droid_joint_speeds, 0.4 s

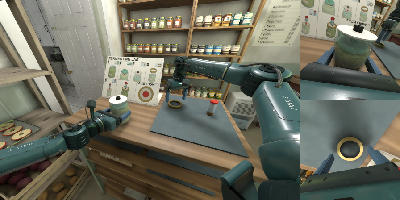R joints 115 53 -113 72 -75 92 -157, 530 -397 54, 1 1 -100, 11 99 1, 104. L joints 82 30 -95 107 -4 -28 -92, 543 -73 54, 65 -75 -15, -75 -66 -1, 87. Torso joints 269. Base. Head -24 29. Camera 112 -37 343, 79 -36 -49, -41 -91 0

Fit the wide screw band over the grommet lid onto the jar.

[-0.13, 0.03, -0.01, 0.06, -0.05, -0.14, 0.02, 0.06, 0.00, 0.00, 0.00, 0.00, 0.00, 0.00, 0.00, 0.30, 0.000, 0.000, 0.000, 0.000, 0.00, 0.00]
